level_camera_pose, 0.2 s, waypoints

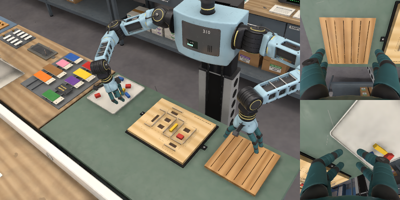R -270 1059 1180, 26 96 5, -11 -2 99, 31, tips 18 -24 131, 19 24 131, -19 23 131, -19 -23 131. L 267 972 779, 0 100 1, -76 -1 65, 112, tips 18 66 131, 19 -66 131, -19 -66 131, -19 66 131. Base. Camera 1124, -7 68 73, 99 10 0
R432765545526596505489498599031t500500500i500500500m500500500r500500500 L567743445500600501424499565112t500500500i500500500m500500500r500500500 B500500500

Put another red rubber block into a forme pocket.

R419765555525596507477499597031 Lm500501500r500499500
